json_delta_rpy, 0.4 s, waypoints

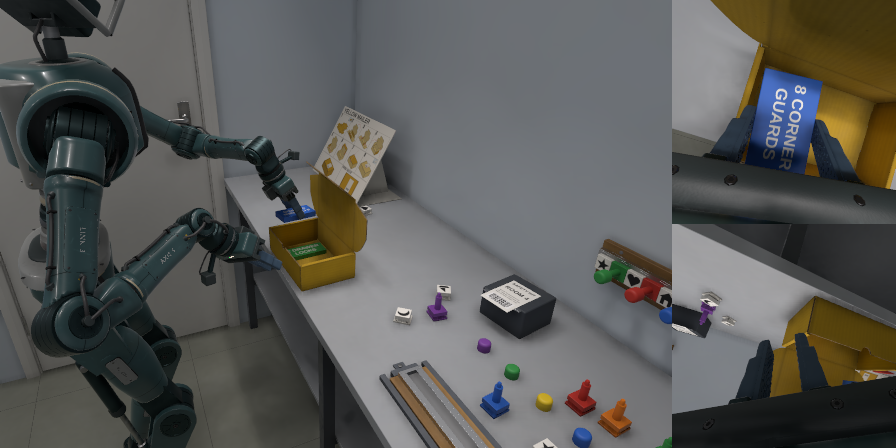R 370 -217 896, 75 7 -66, -43 81 -40, 24. L 522 33 898, 44 1 -90, 11 -99 4, 57. Base. Camera 108 -1113 1456, 38 81 -44, 90 -43 0

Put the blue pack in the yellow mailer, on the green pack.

{"right": {"position": {"x": -0.1, "y": 0.2, "z": 0.1}}, "left": {"position": {"x": 8.6, "y": -18.6, "z": -8.1}, "rotation": {"roll": 3.3, "pitch": -1.3, "yaw": -5.0}, "grip": 0.49}}
